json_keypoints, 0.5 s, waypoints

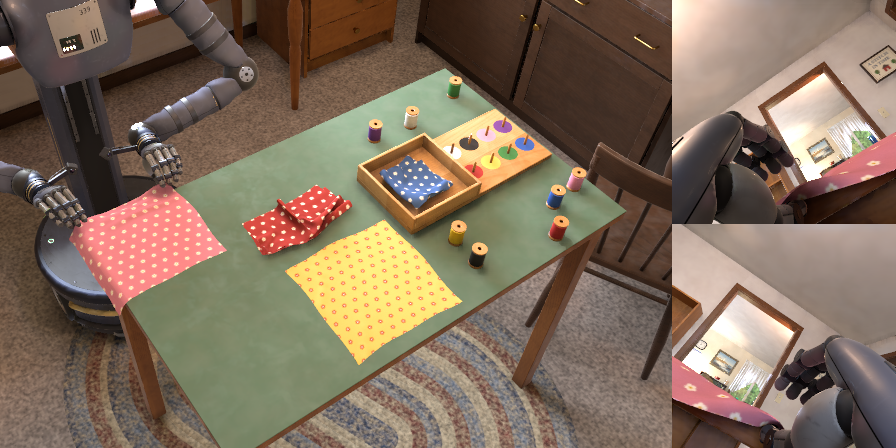R 447 -200 16, 93 12 -34, 33 4 94, 34, tips 15 22 125, 21 72 126, 4 71 125, -13 71 121, -28 73 109. L 448 8 15, 93 -14 -35, -34 5 -94, 33, tips 15 -24 124, 21 -71 125, 4 -72 125, -13 -71 122, -28 -73 109. Base. Camera 1647 -448 1310, -51 42 -75, 60 80 4
{"right": {"points": [335.2, -215.1, 56.1, 438.2, -201.5, -9.9, 456.3, -199.1, 41.4], "thumb": [15.4, 21.8, 124.5], "index": [20.6, 71.8, 125.7], "middle": [4.1, 70.6, 125.5], "ring": [-12.6, 71.0, 121.4], "little": [-27.7, 73.3, 109.2]}, "left": {"points": [336.9, 25.1, 56.6, 439.2, 9.5, -9.5, 457.2, 6.7, 39.9], "thumb": [15.1, -23.9, 123.9], "index": [20.7, -70.8, 125.1], "middle": [4.2, -72.3, 125.1], "ring": [-12.7, -70.7, 122.0], "little": [-27.8, -73.2, 109.4]}, "base": [0.0, 0.0, 0.000]}

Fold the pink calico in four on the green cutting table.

{"right": {"points": [332.7, -215.5, 65.0, 438.1, -201.5, 6.4, 450.7, -200.0, 41.1], "thumb": [15.7, 36.8, 121.7], "index": [20.6, 62.6, 124.4], "middle": [4.1, 65.6, 124.4], "ring": [-12.5, 62.7, 121.4], "little": [-27.7, 64.8, 109.2]}, "left": {"points": [335.4, 26.4, 64.8, 440.1, 10.3, 5.4, 453.1, 8.3, 40.9], "thumb": [15.0, -31.0, 124.7], "index": [20.7, -63.8, 125.5], "middle": [4.2, -65.2, 124.7], "ring": [-12.6, -63.1, 122.0], "little": [-27.9, -65.0, 109.4]}, "base": [-0.2, 0.0, 0.000]}
